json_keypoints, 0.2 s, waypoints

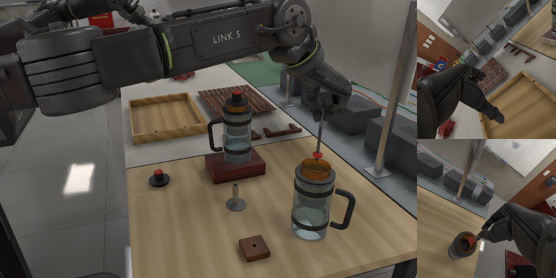R 703 -313 1078, 2 14 -99, 99 -16 0, 0, tips 12 32 105, 13 48 105, 5 36 60, -8 33 53, -18 33 48. L 468 347 1082, 0 0 -100, -100 0 0, 81, tips 13 10 103, 18 -89 104, 3 -90 105, -11 -90 102, -24 -88 86. Base. Camera 391 -799 1328, 18 87 -47, 97 -23 -5
{"right": {"points": [700.5, -330.5, 1196.7, 693.4, -311.6, 1078.0, 713.1, -314.7, 1078.0], "thumb": [12.5, 32.5, 104.9], "index": [13.4, 47.9, 105.5], "middle": [5.4, 36.5, 60.0], "ring": [-8.2, 33.5, 53.0], "little": [-17.5, 32.9, 47.6]}, "left": {"points": [468.1, 347.0, 1202.4, 417.6, 346.9, 1082.5, 518.2, 346.9, 1082.3], "thumb": [12.6, 10.3, 103.3], "index": [17.7, -89.0, 104.2], "middle": [3.3, -89.5, 105.2], "ring": [-10.5, -90.1, 102.1], "little": [-23.7, -87.9, 85.7]}, "base": [0.0, 0.0, 0.000]}

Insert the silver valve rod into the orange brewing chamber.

{"right": {"points": [700.4, -330.6, 1196.6, 693.3, -311.7, 1077.9, 713.0, -314.9, 1077.9], "thumb": [12.6, 34.5, 104.6], "index": [14.0, 45.5, 105.0], "middle": [5.4, 36.3, 60.7], "ring": [-8.3, 33.6, 53.8], "little": [-17.2, 32.9, 47.5]}, "left": {"points": [468.1, 346.8, 1202.4, 417.6, 346.9, 1082.5, 518.2, 346.9, 1082.3]}, "base": [-0.1, 0.0, 0.000]}
